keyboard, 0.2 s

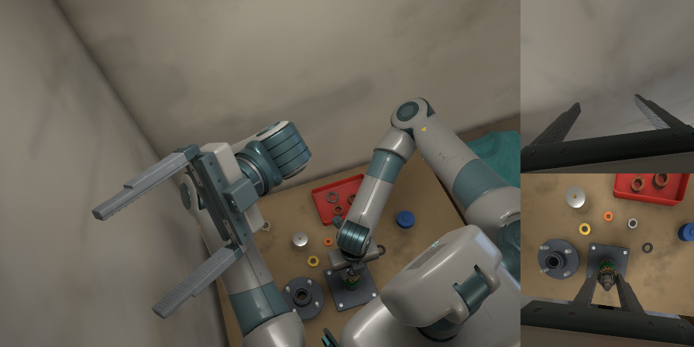R 70 1252 413, 0 100 0, 97 0 26, 43. L -212 433 169, -62 -30 -73, 25 80 -55, 128. Camera 1379, -14 84 53, 99 16 0

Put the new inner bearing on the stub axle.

R> f23 x10
